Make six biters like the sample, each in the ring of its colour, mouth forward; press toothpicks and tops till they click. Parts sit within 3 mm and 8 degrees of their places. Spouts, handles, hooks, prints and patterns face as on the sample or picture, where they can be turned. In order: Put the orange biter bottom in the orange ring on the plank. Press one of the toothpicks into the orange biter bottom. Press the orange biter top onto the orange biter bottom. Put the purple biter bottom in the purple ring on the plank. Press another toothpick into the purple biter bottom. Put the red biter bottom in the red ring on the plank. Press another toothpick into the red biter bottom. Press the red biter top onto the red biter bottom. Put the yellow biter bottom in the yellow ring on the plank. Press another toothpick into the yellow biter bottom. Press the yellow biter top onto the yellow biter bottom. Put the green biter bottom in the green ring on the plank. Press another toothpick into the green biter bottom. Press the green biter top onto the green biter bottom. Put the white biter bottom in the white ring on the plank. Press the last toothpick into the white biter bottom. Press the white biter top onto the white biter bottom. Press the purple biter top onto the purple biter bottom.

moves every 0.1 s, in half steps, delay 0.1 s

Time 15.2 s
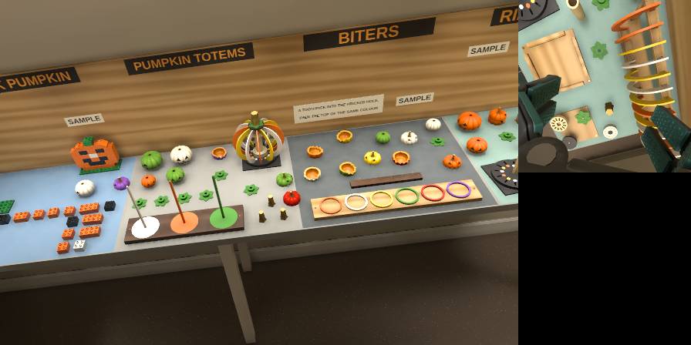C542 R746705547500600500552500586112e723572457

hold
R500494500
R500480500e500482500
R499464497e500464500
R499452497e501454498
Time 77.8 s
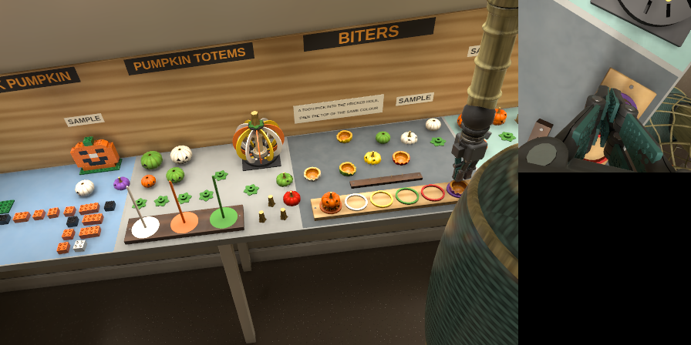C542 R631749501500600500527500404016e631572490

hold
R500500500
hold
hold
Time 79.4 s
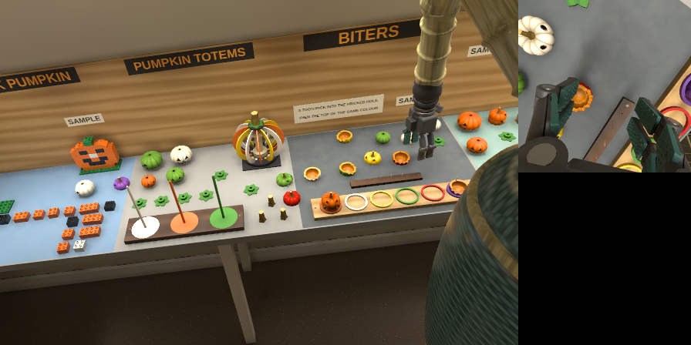C542 R600743534500600500527500404077e588578482

R462544541
R484552516
R498536504
hold
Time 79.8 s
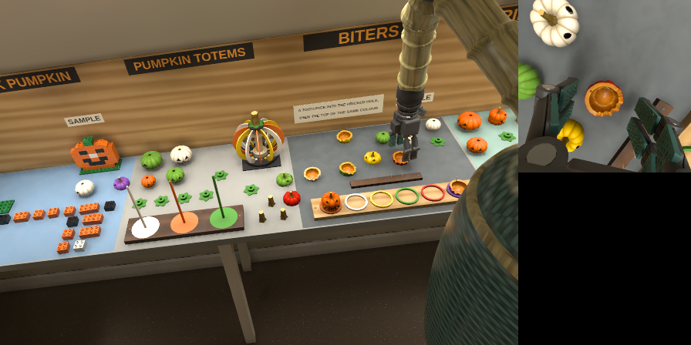C542 R594752540500600500527500404077e584587487

hold
hold
R499514497
R497530496
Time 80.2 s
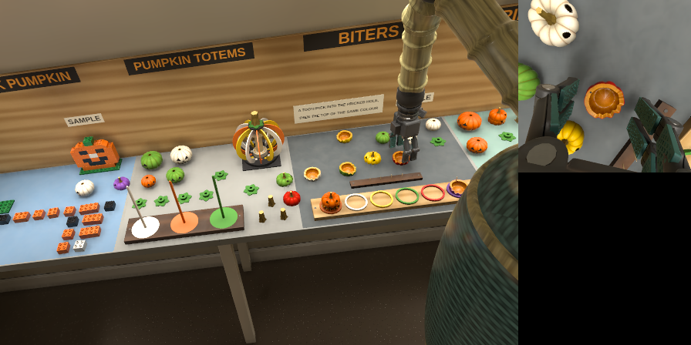C542 R594753539499600500527500404077e585588488

R496528498
R498518499
R501508498
hold
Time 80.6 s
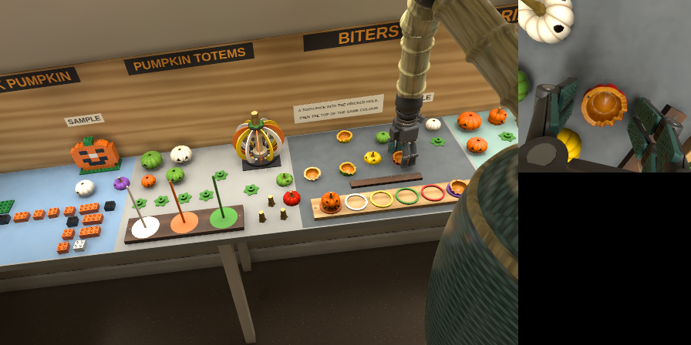C542 R594757539500600500527500404077e585591490

hold
R498498499500498500475
R498498499
hold
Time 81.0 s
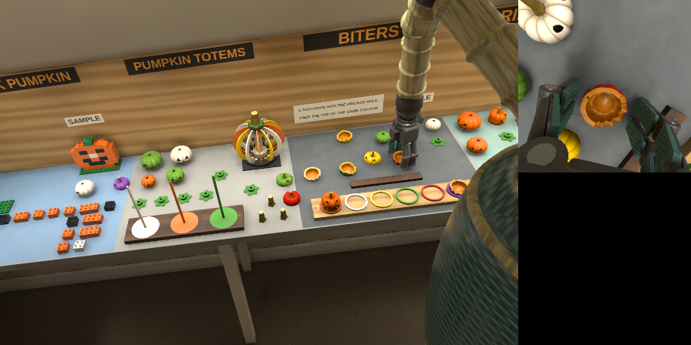C542 R594757539499600500527500404058e585591490

hold
R500500500
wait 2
R500474500
R501448498
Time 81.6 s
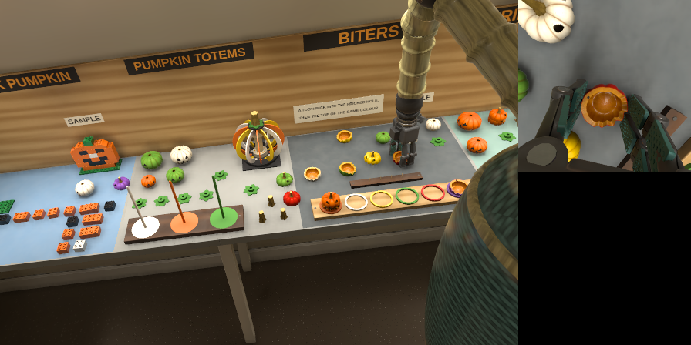C542 R594755539499600500527500404058e585589489

R503426486
R507420470501498498500
R515436444500494500500
R522460423498492499500
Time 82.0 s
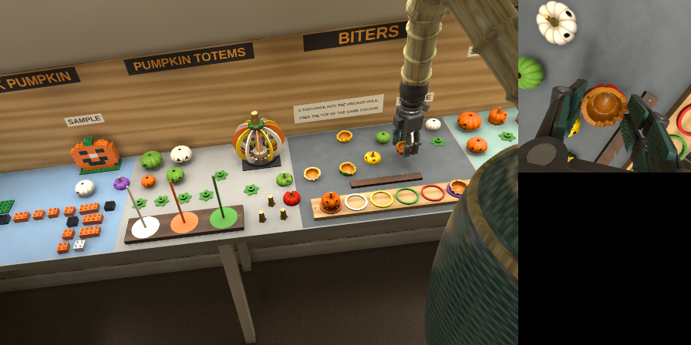C542 R596740533500600501529501404058e587576480

R527482410498490499500
R525496404498490499500
R527500401500490500500
R529502402500490500500
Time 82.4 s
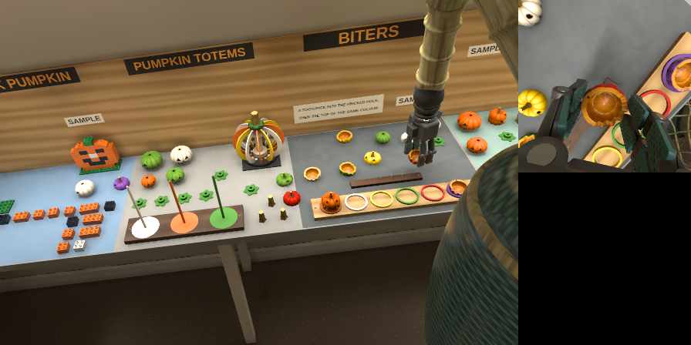C542 R602738512500600501537501407058e597566476

R529512406498490499500
R525524413498490499500
R515542440498492499500
R509552466
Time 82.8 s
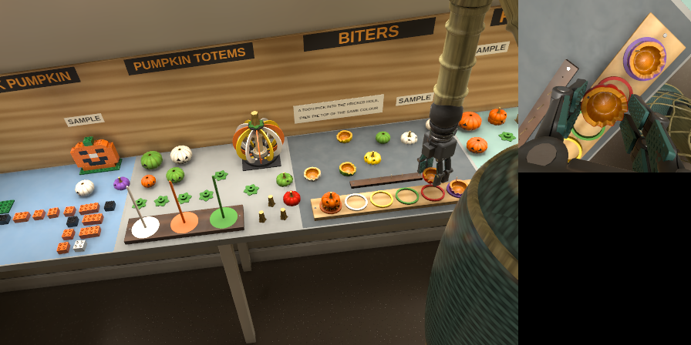C542 R607743495500600501543501410058e608567481

R505536487
hold
hold
hold
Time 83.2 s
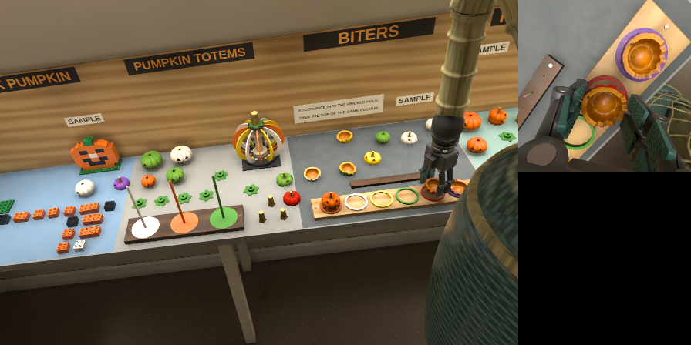C542 R608748493500600501543500410058e610571485

R498514499
R498530499
R498528499
R498516499500500500510
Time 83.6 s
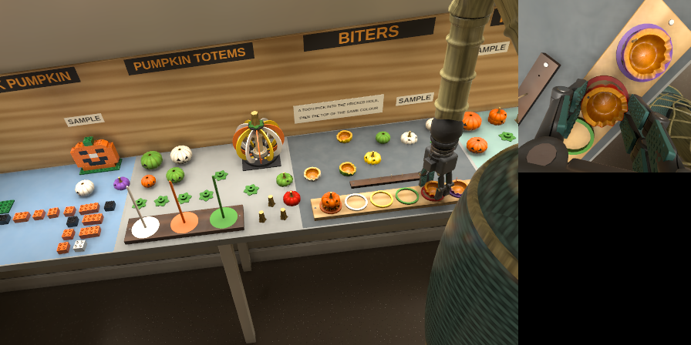C542 R607753493500600500543500410058e611575489

R498506499500500500508
hold
hold
hold
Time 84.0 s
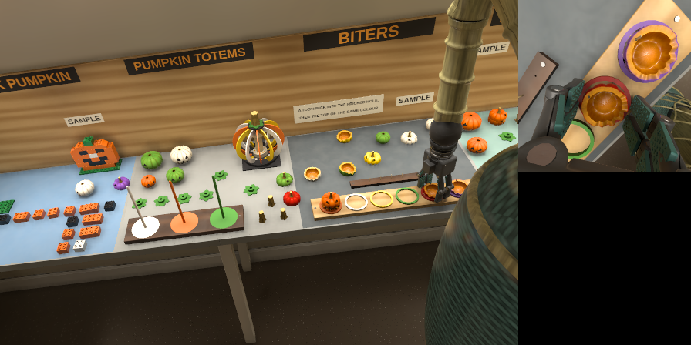C542 R607753493500600500543500410066e611576490

hold
R501480498
R497462505
R480466532
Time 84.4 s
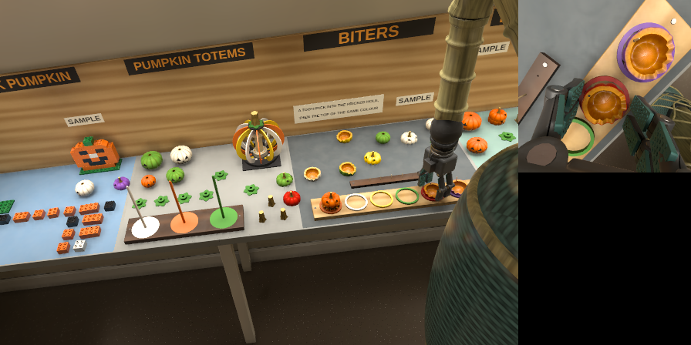C542 R607749493500600500543500410066e610572486

R459478562500500500460
R449492581500500500460
R448500586500500500460
R454504575500500500473
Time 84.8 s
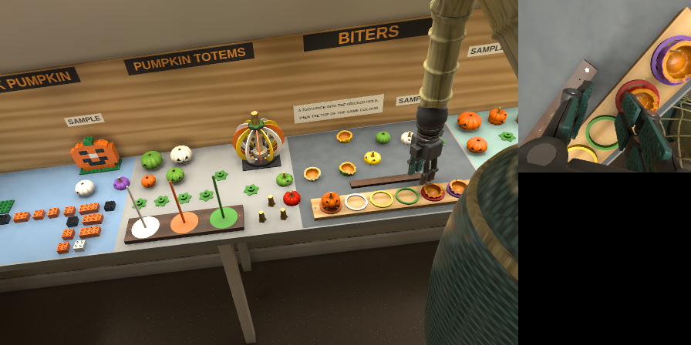C542 R597747509500600500543500410022e594573481

R464506558
R480506532
R494502511
hold
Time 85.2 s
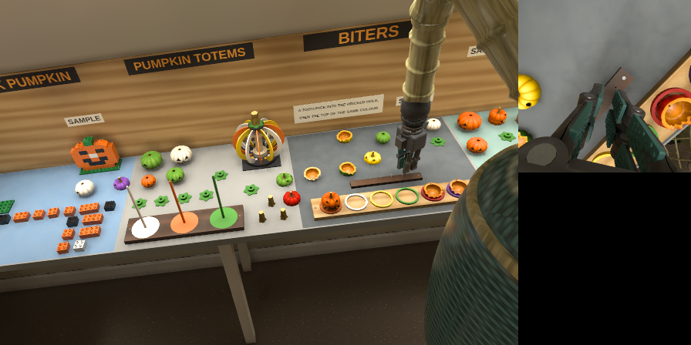C542 R592748517500600500543500410016e588576481

hold
R501518498
R501534498
R502534501
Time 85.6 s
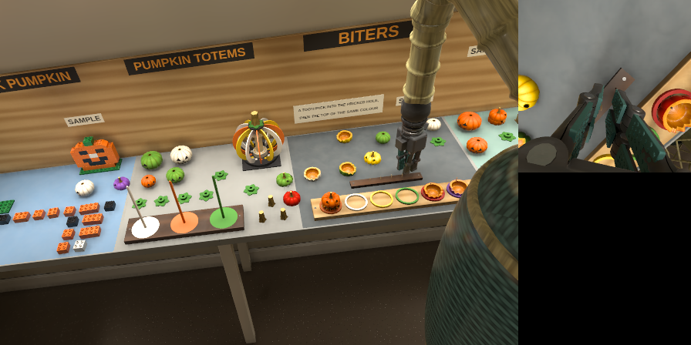C542 R592752517500600500543500410016e589579484

R502522501
R499510497
hold
hold
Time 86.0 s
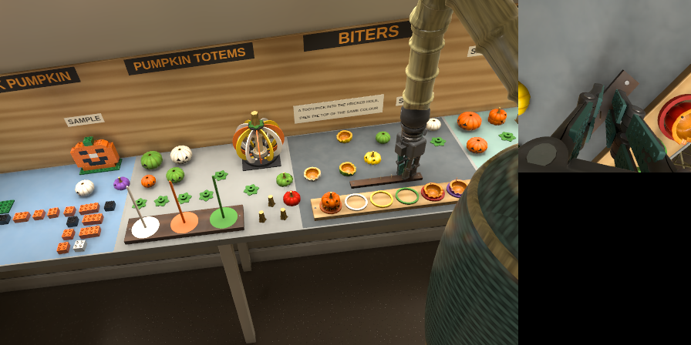C542 R593755517500600500543500410016e589582486

R502500501500500500484
hold
R500498500
hold
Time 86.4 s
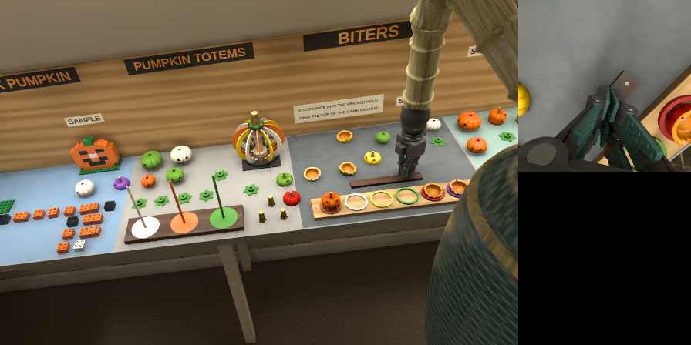C542 R593755517500600500543500410001e590582486

hold
hold
R498466499
R503436495
R523438474
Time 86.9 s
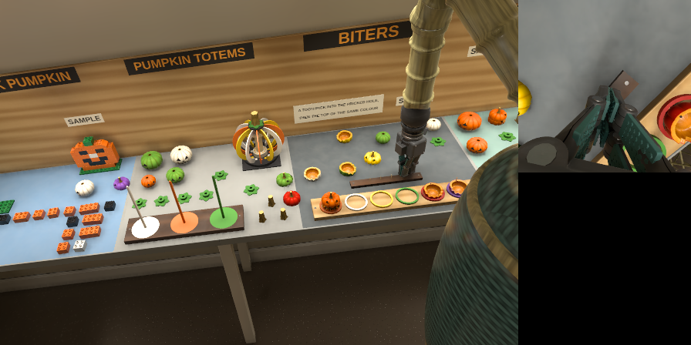C542 R593750518500600500543500410001e589576481

R547458453
R561468447
R565468444
R554470447
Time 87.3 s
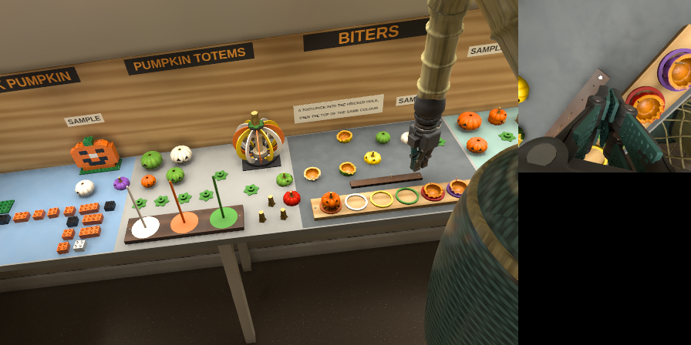C542 R605740506500600501543501410001e602566477

R540474456
R522486476
hold
hold
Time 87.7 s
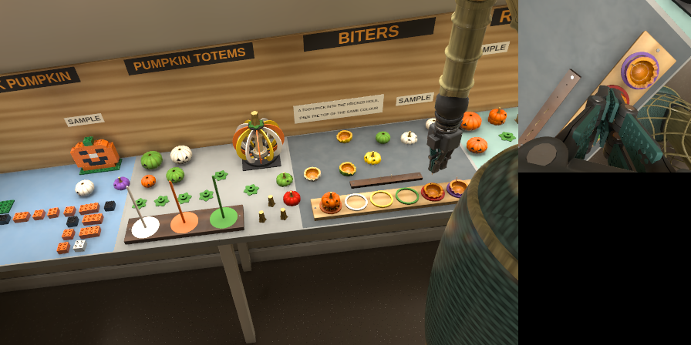C542 R611736500500600500543501410001e607562475

hold
R499518497
R501536498
R500540500
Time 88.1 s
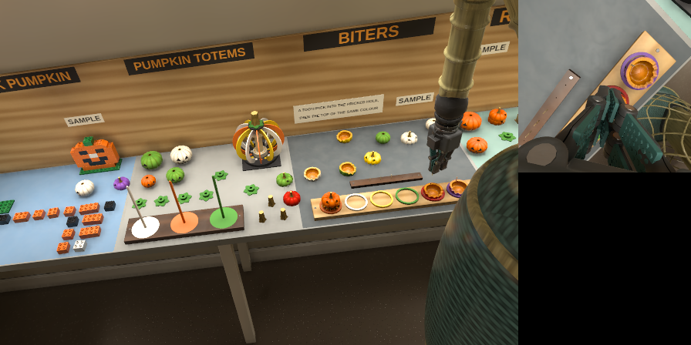C542 R611739500500600500543500410001e608565479

R499534502
R500522500
R499514497
hold
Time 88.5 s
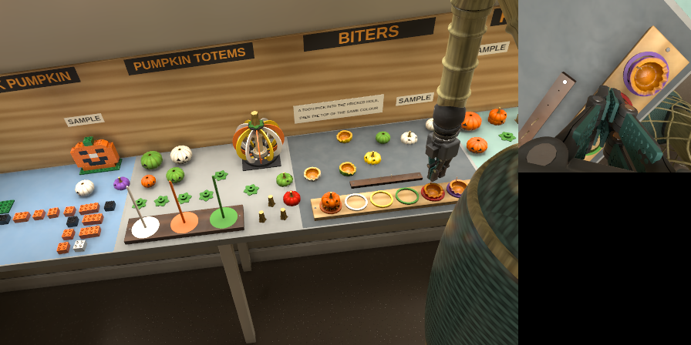C542 R611746501500600500543500410001e610570484

hold
hold
hold
R500508500
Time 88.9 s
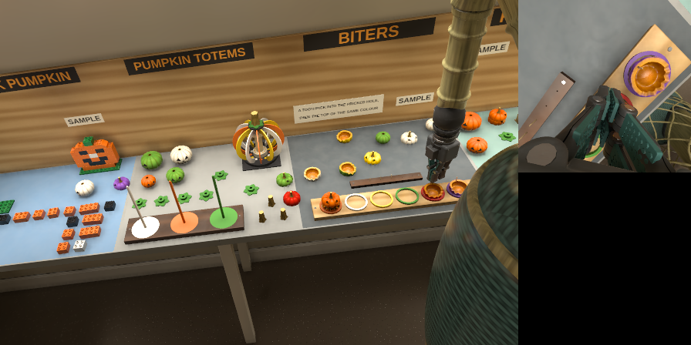C542 R611746500500600500543500410001e610570484

R500516500
R500516500
R500512500
R499508497
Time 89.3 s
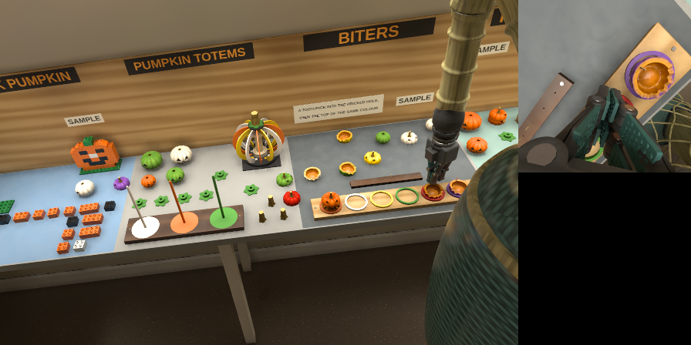C542 R611749501500600500543500410001e611572487

hold
hold
hold
R499502497
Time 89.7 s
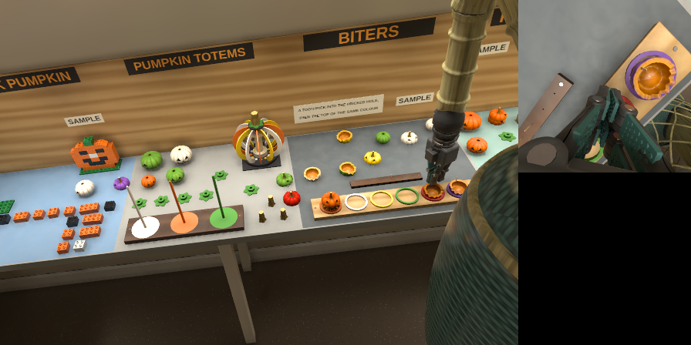C542 R611749501500600500543500410001e611573487

R501496498
R501490498
R498484499
R498488499
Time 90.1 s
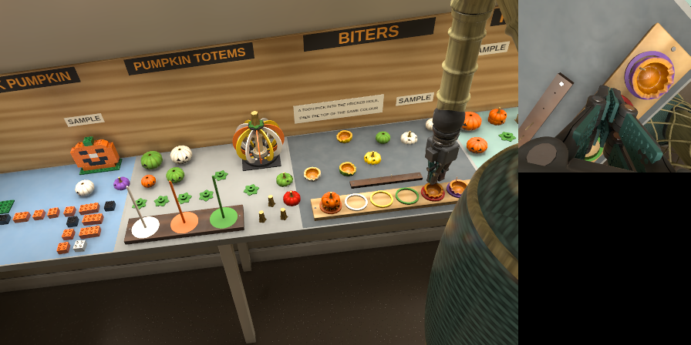C542 R611748500500600500543500410001e610571485

hold
hold
hold
hold
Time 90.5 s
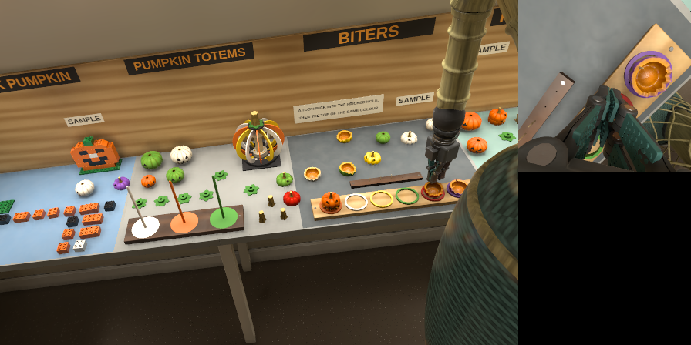C542 R611747501500600500543500410001e610571485

R499504497
R500508500
R500510500
R500506500500500500510
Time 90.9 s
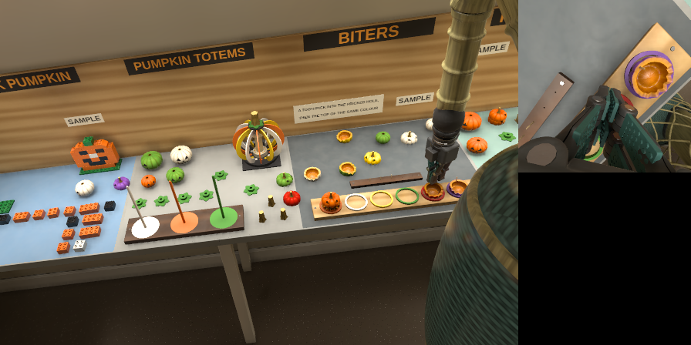C542 R611749501500600500543500410001e611572486

hold
hold
hold
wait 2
R498480499
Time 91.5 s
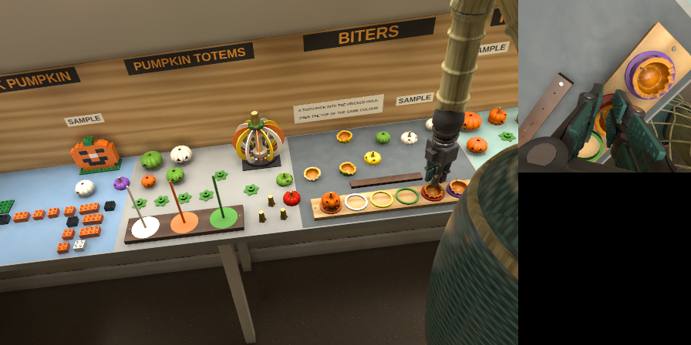C542 R611749501500600500543500410016e611572487

R493460501500500500540
R461456508500502500500
R425466520500504500500
R402484529500506500500
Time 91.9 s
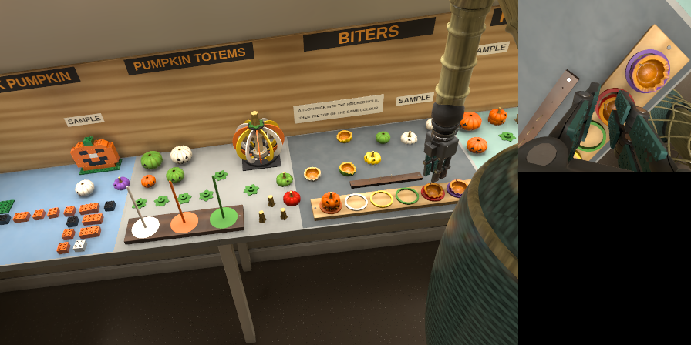C542 R605741502500600500542500409047e600566477

R393494533500508500500
R392500527500508500500
R391498525502508501500
R388500521501506503500
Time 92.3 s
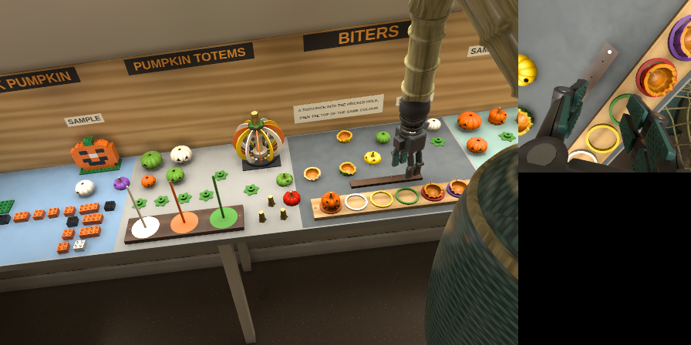C542 R582740508501600500537500407056e575570467

R390500517501506503500
R390500513502508501500
R389498507500508500500e425528450
R385498501499506502500e451520464
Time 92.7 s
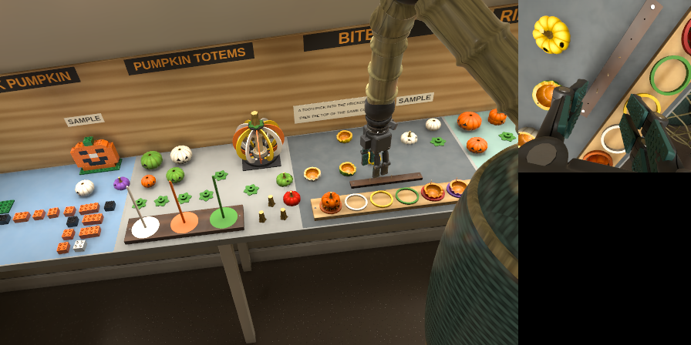C542 R558740511500600500532500405056e556577455

R390500497501506503500e472514480
R393500491502508501500e482510488
R393500487500508500500e484510491
R389500482499508502500e483512493
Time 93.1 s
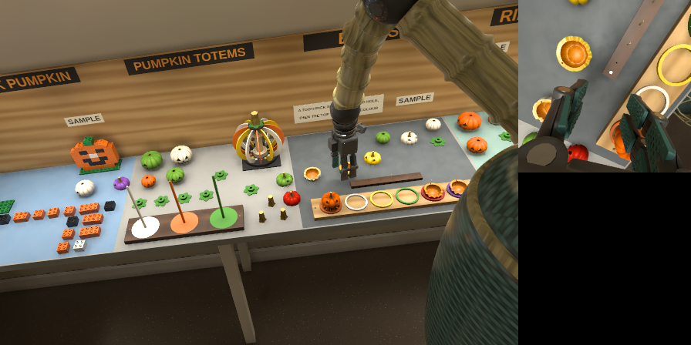C542 R534740510501600500527500404056e550580451

R390500481501508503500e485514494
R392502477501506503500e485516499
R397508476499506502500e486522504
R416524479500506500500e489530517
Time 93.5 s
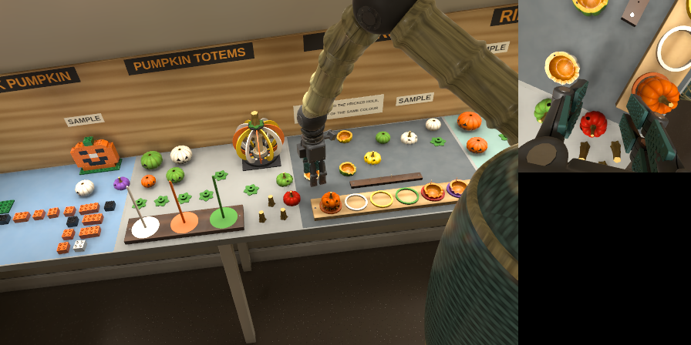C542 R510740506500600500522500402056e546584450

R441538486e491536525
R472528494501502503500e496522520
R492510498
R501498498
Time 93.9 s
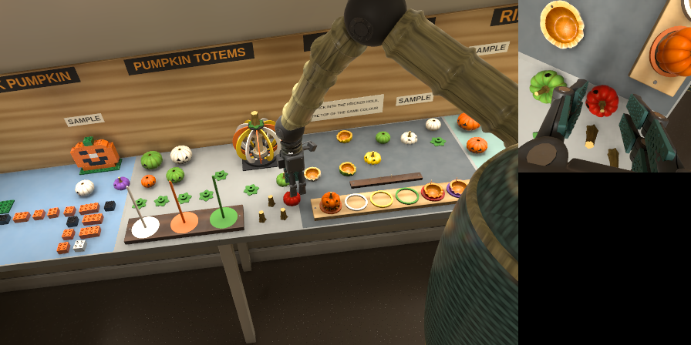C542 R499746503500600500519500402056e544589453

hold
R500504500
R503520499e504514518
R504534497e507522529
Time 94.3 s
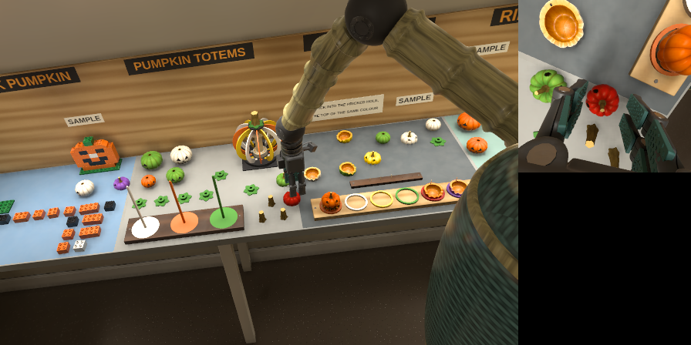C542 R499747503500600501519501402056e544590455

R503534499e503522524
R500522500
R498510499
R500502500500500500500
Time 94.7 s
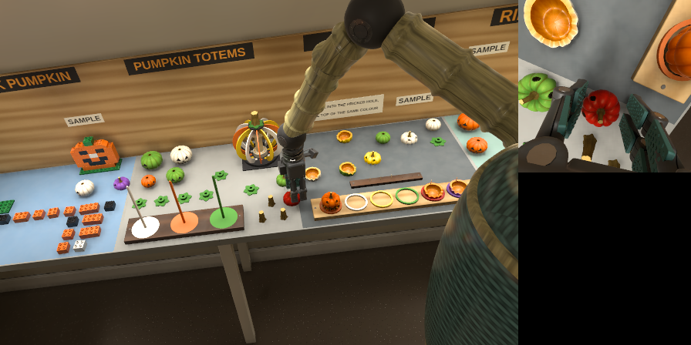C542 R499753503500600500519500402056e544594458

hold
R500498500500500500460
R498498499500500500460
R499500497500500500460
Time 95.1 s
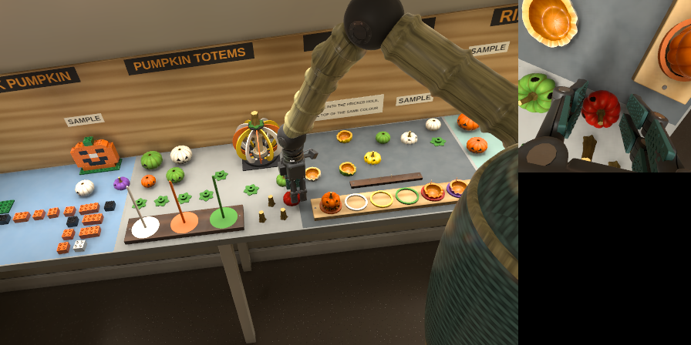C542 R499753503500600500519500402046e544594458

R501500498500500500471
hold
R499502502
hold
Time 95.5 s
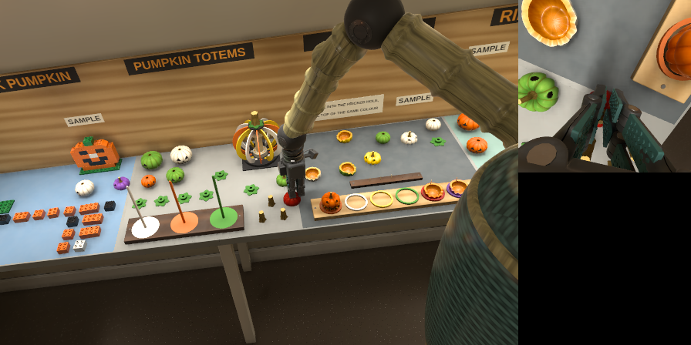C542 R499753503500600500519500402008e545594458

hold
R500476500
R502448501500498500500
R514418499500486500500
R535406494500472500500
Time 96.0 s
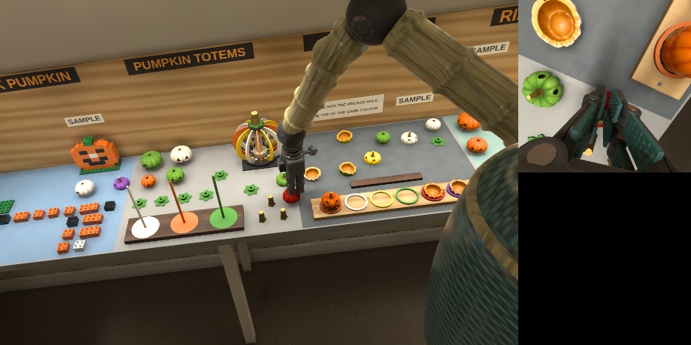C542 R500746503500600500521500402008e548586455

R563418493500446500500
R587442491498424499500e597432535
R594468490498416499500e601448549
R596484491500414500500e597462548
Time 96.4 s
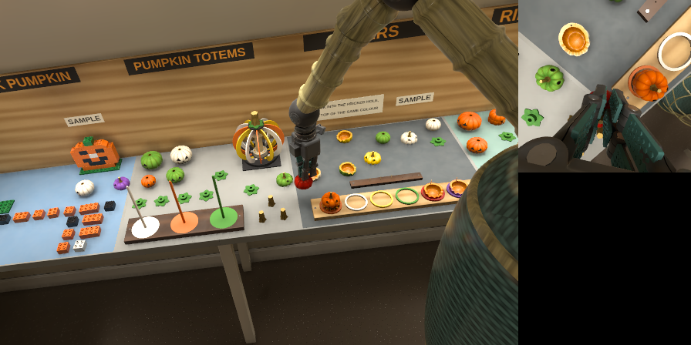C542 R515730501499600500561501421008e568571461

R595494488501414498500e592474548
R598498488499414497500e591480546
R597500489498414499500e591484543
R597504489498414499500e591488543
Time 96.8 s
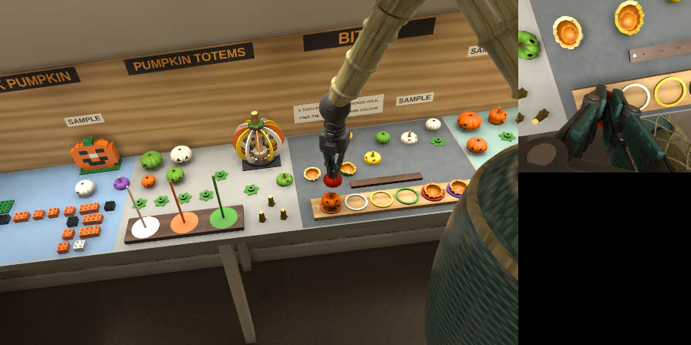C542 R536729499499600501597501475008e588566470

R597506489501414498500e588492539
R595506488501414498500e588494535
R595506488498414499500e592498532
R595506488498416499500e594500529
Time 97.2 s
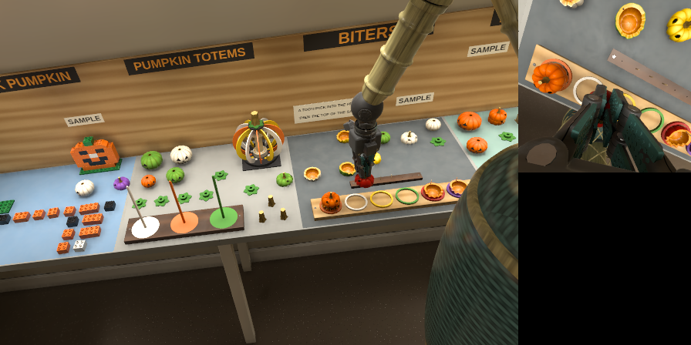C542 R557730497499600501592501540008e608564478

R596506491501414498500e597502526
R596506491501414498500e598504524
R597506489501414498500e602508522
R595506488500414500500e607510517
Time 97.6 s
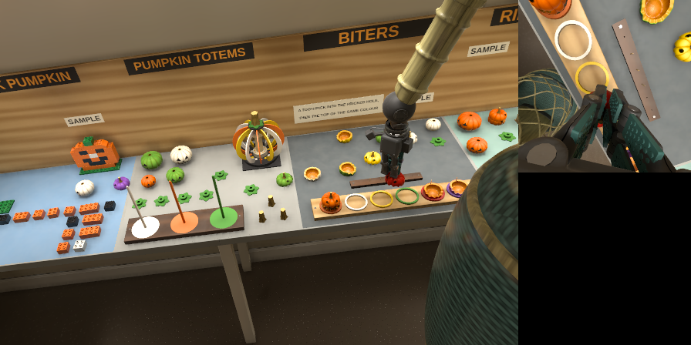C542 R578732495499600500548500588008e630565484

R595508488498414499500e610514512
R593510489501418498500e605516508
R576518489501432498500e576518507
R554522493501450498500
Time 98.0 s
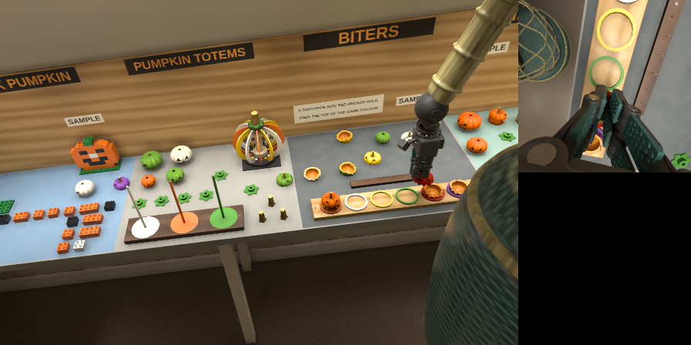C542 R599734493499600500487499599008e652569486

R529516498499472497500
hold
hold
hold
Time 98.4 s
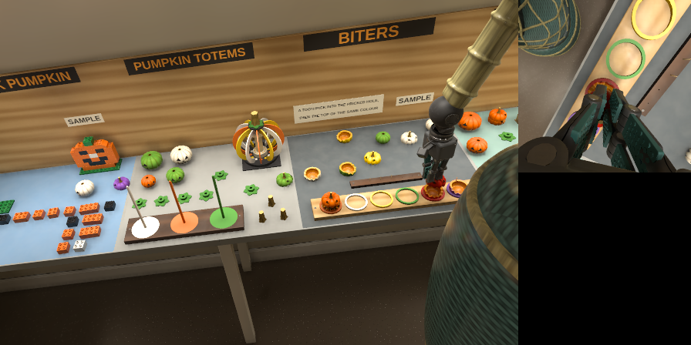C542 R604737492500600500470500595008e654570487

R497506501500504500500
R497514501500506500500
R497518501
R498516499
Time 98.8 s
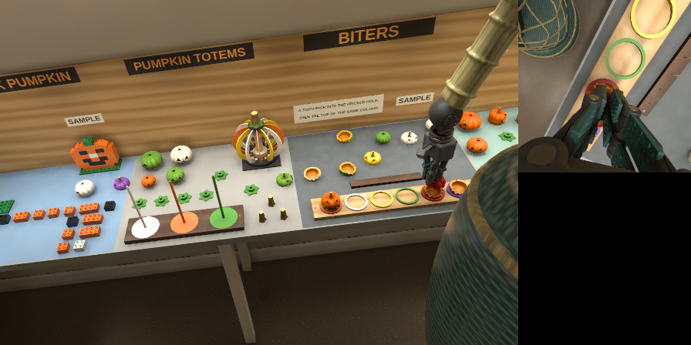C542 R604739492500600500472500596008e651571488

R498516499e485510510
R500518500e486512513
R501522498e483514514
R501522498e481514514
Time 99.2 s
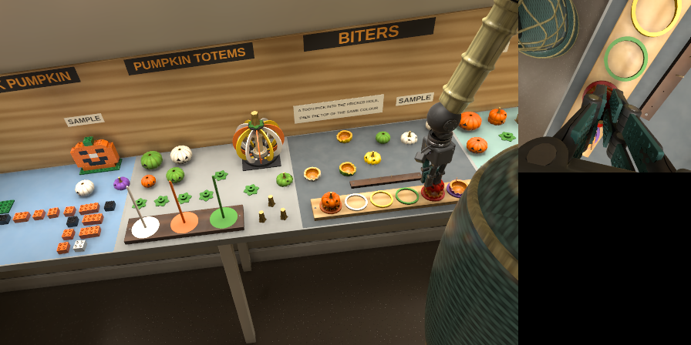C542 R604743492500600500473500596008e647574491

R500520500e483516514
R500526500e484522516
R500528500
hold
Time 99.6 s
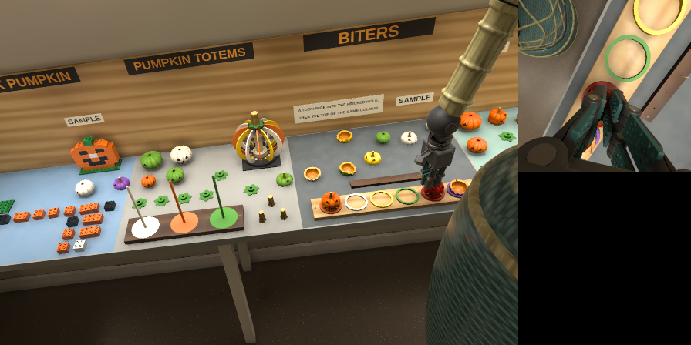C542 R604744492500600501473499596008e645574491

R500528500
hold
R500526500
R500510500
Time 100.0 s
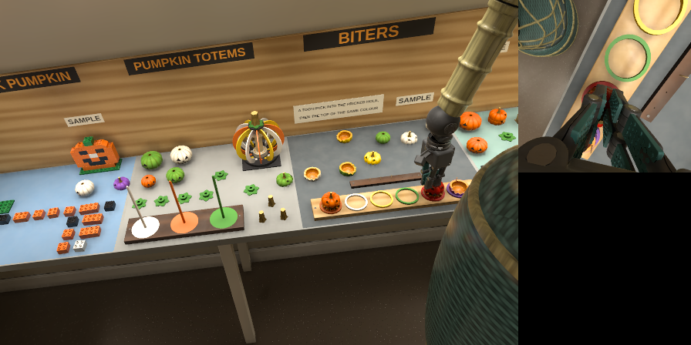C542 R604744492501600501473499596008e645574491

R500494500
R500478500
R498468499
R496474495
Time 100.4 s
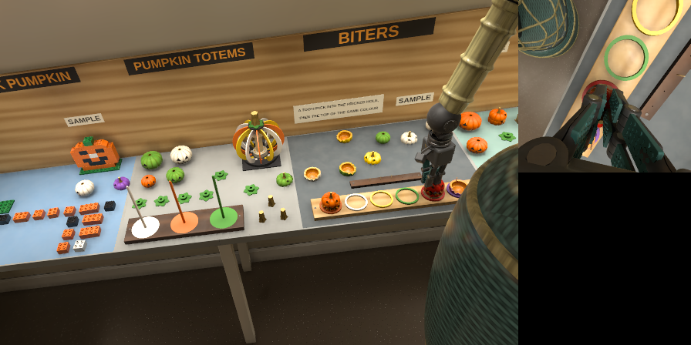C542 R604740492500600500473500596008e649571488

hold
R496498500
hold
hold
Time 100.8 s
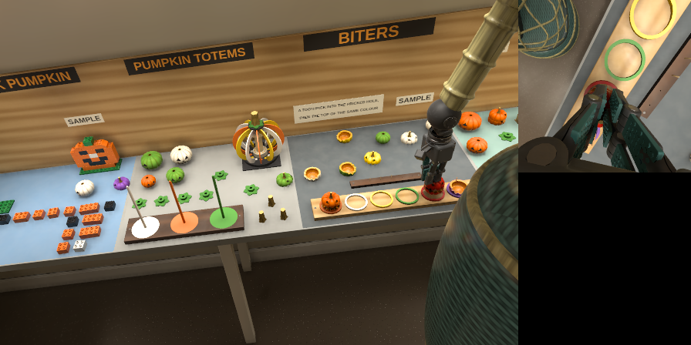C542 R603739492500600500473500596008e650571488

R501498498
hold
R502510501e492506507
R502522501e481514514
